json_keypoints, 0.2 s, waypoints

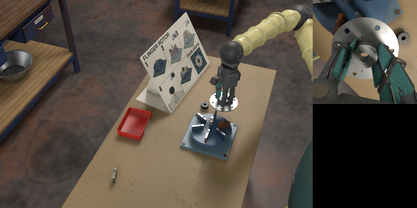R 531 -217 974, 0 1 -100, 63 -78 0, 39. Base. Camera 362 902 2030, 28 -66 -70, -93 -37 -2
{"arm": {"points": [530.1, -218.1, 1093.5, 512.1, -194.1, 973.6, 549.0, -240.0, 973.4]}, "base": [0.0, 0.0, 0.000]}

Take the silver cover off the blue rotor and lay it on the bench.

{"arm": {"points": [510.1, -298.8, 1021.1, 503.9, -291.1, 901.1, 516.4, -306.7, 901.1]}, "base": [0.6, 0.0, 0.000]}
